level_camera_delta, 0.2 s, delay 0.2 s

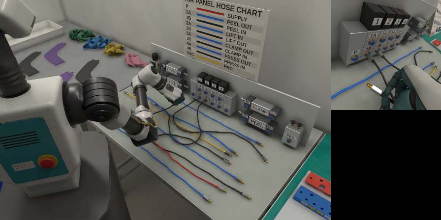R -6 800 1041, 6 98 19, 95 0 -31, 0, tips 18 39 106, 19 54 108, 7 46 62, -10 43 56, -22 42 50. Base. Camera 854, -5 63 78, 100 7 0

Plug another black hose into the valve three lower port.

R584503460499532500500t502512493i503488493m500500500r499500499l501499501 B500500500
